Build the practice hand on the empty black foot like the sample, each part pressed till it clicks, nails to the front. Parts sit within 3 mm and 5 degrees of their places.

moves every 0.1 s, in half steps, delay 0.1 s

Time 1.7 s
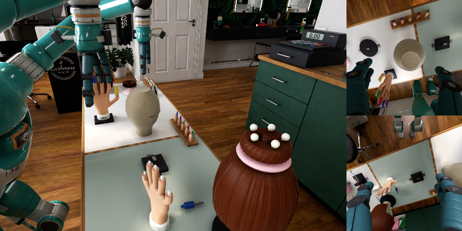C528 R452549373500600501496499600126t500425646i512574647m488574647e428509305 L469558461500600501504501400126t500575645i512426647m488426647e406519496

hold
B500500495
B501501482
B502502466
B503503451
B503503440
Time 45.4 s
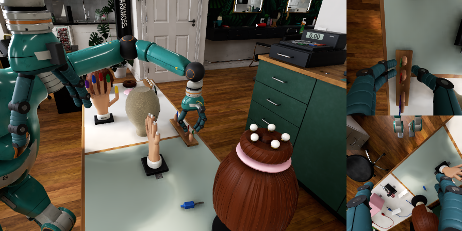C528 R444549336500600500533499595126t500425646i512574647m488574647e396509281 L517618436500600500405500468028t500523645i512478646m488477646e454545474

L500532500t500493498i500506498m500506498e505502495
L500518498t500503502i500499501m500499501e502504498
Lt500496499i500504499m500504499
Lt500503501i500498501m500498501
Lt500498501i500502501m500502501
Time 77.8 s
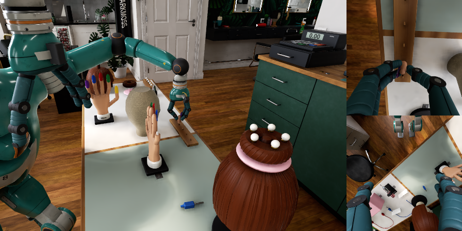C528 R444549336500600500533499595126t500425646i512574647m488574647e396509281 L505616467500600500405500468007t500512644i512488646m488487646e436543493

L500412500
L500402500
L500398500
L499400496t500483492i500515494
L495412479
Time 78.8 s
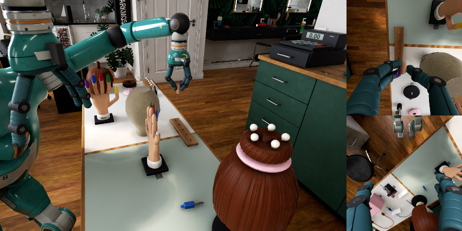C528 R444549336500600500533499595126t500425646i512574647m488574647e396509281 L502576448500600501405500468007t500512644i512488646m488487646e440534486

L489478398498500500500e530480457
L489480398t500484492i500514494m500514494
L489480398
L487480398
L482478399
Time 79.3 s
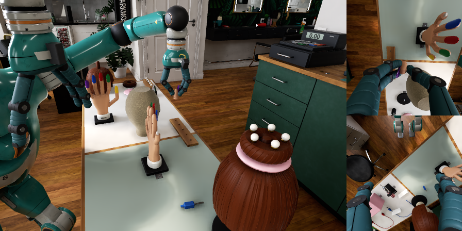C528 R444549336500600500533499595126t500425646i512574647m488574647e396509281 L499570420501600500405501468007t500512644i512488646m488487646e449530473

L476478402e523480442
L469478405e517476444
L461480406e513476445
L456486416498498502500
L456494430
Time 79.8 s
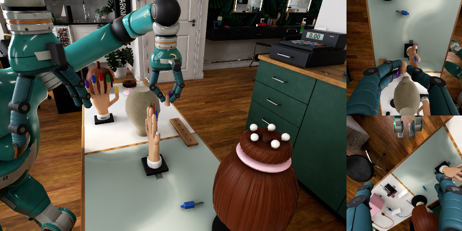C528 R444549336500600500533499595126t500425646i512574647m488574647e396509281 L490565394500600500406500467007t500512644i512488646m488487646e454524458

L467512454
L481532475
L493552491
L500564500500500500500
L502560502
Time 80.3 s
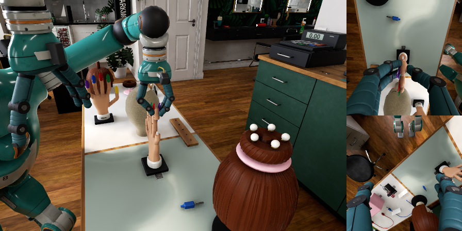C528 R444549336500600500533499595126t500425646i512574647m488574647e396509281 L485575388500600500406500467007t500512644i512488646m488487646e456527456

L500550500e503512506
L500528500
L500508500
hold
hold
L500502500504496497500
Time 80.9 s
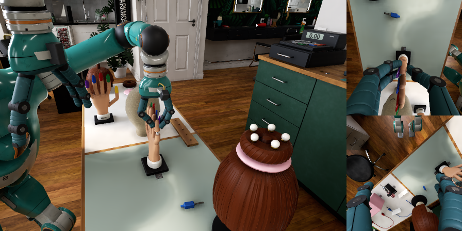C528 R444549336500600500533499595126t500425646i512574647m488574647e396509281 L485581388500600500406500467007t500512644i512488646m488487646e456529457

L500506500509492493500
L500506500
L500508500504498499500t500483492m500515493
L500512500
L500516500
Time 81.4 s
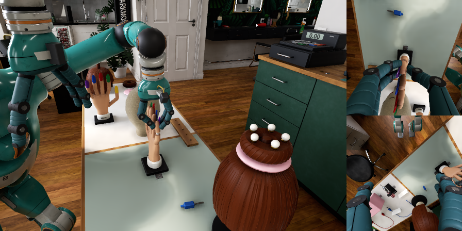C528 R444549336500600500533499595126t500425646i512574647m488574647e396509281 L485583388503600505407505464007t500512644i512488646m488488646e457529455

L500520500
L500524500
L500528502
L500528502
L500528502t500482491i500515494m500514494
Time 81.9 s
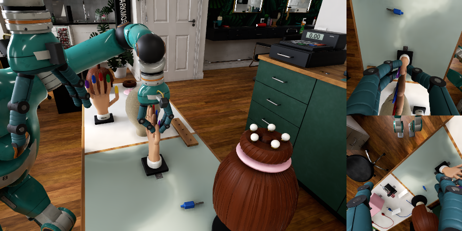C528 R443549336500600500533499595126t500425646i512574647m488574647e396509281 L485586388504600504407505463006t500511644i512488646m488487645e457530456

hold
L502520502
L502512502
L502512502
hold
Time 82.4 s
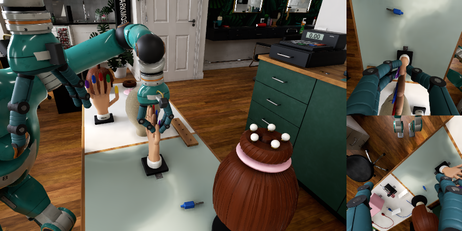C528 R443549336500600500533499595126t500425646i512574647m488574647e396509281 L485586388504600504407505464006t500511644i512487646m488487645e457530456

hold
L502504500
L500496500t500487494i500512496m500511496
L500496500t500495498i500504499m500504499
Lt500500499i500499500m500499500
Lt500502500i500498500m500498500
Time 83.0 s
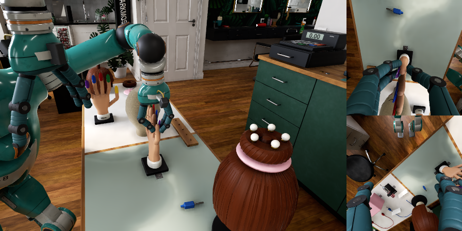C528 R444549336500600500533499595126t500425646i512574647m488574647e396509281 L485585388503600505407505464009t500512644i512486646m488486646e457530455

Lt500502499i500497499m500497499
hold
Lt500501500
Lt500501500i500499500
L500496500t500506501i500495501m500497501
L500478500t500515501i500487501m500488501
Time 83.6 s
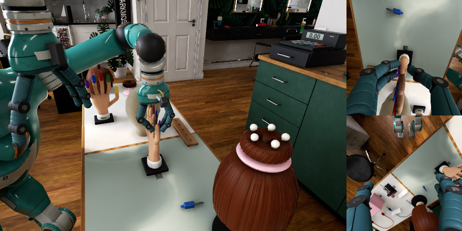C528 R444549336500600500533499595126t500425646i512574647m488574647e396509281 L485585388503600505407505464016t500516644i512482646m488482645e457530455

L500458500t500514501m500488501
L496436501t500510501e488472499
L489424507i500496500e484466500
L476434517t500503500m500498500
L460452529500500500500
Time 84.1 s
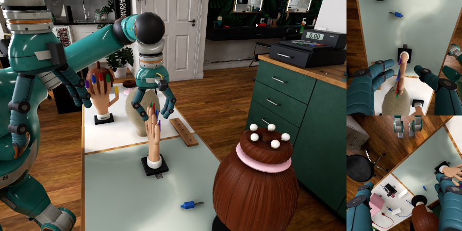C528 R444549336500600500533499595126t500425646i512574647m488574647e396509281 L483570389503600505407505464042t500530645i512470647m488471646e454523456

L449462536t500501500
L445470539
L443472539
L443474539
L443474537e471490541
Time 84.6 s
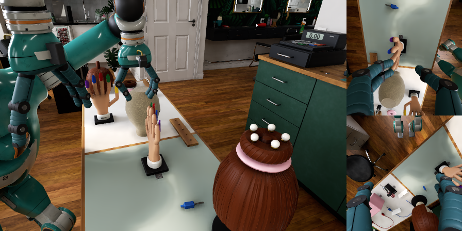C528 R444549336500600501533499595126t500425646i512574647m488574647e396509281 L469561399504600504407505464044t500532645i512470647m488470646e447521468

L445474537
L451476534
L463482526
L480492514
L494498503
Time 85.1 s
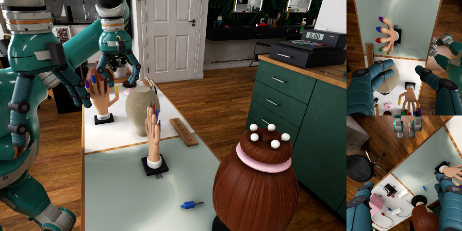C528 R444549336500600501533499595126t500425646i512574647m488574647e396509281 L456555408504600504407505464044t500532645i512470647m488470646e442520475

hold
hold
hold
hold
hold
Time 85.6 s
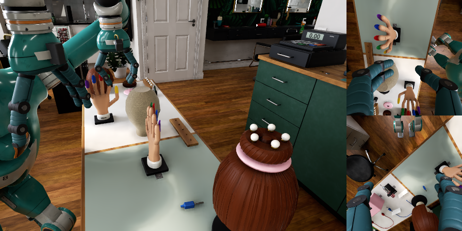C528 R444549336500600500533499595126t500425646i512574647m488574647e396509281 L456555408504600505407505463044t500532645i512470647m488470646e442520475

hold
hold
hold
hold
hold
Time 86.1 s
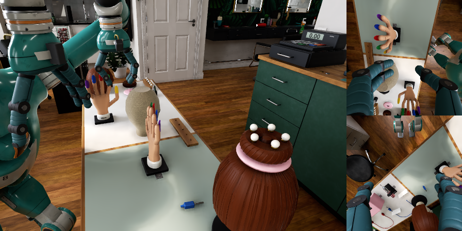C528 R444549336500600500533499595126t500425646i512574647m488574647e396509281 L456555408504600505407505463044t500532645i512470647m488470646e442520475

done
